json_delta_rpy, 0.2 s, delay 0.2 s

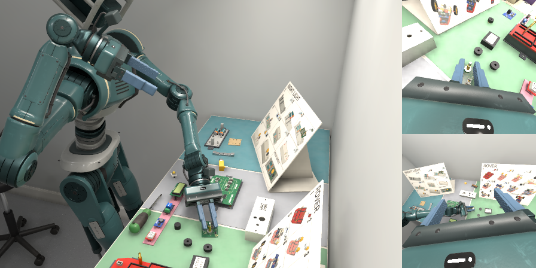R 307 -383 486, 83 13 -55, 17 -98 2, 110. L 436 -332 31, 28 -80 -53, -94 -33 0, 22. Base. Camera 487 -1135 732, -8 89 -45, 100 9 -1

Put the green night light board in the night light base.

{"left": {"grip": 0.02}}
